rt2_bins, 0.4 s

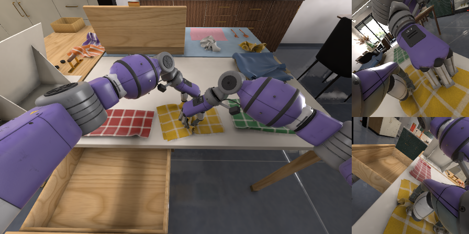R 504 -60 814, 0 2 -100, 0 100 2, 2, tips 16 42 121, 21 58 124, 4 60 124, -13 58 122. L 599 -61 821, 0 -3 -100, 0 100 -3, 0, tips 15 -49 121, 21 -55 125, 4 -52 123, -13 -50 122. Base. Head 0 50. Camera 179 0 1252, 64 0 -77, 0 -100 0

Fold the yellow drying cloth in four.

0 128 125 128 128 128 128 255 128 128 128 128 127 128 128 126 128 128 127 128 128 127 128 128 128 128 255 128 128 128 128 128 128 128 128 128 128 128 128 128 128 128 128 128
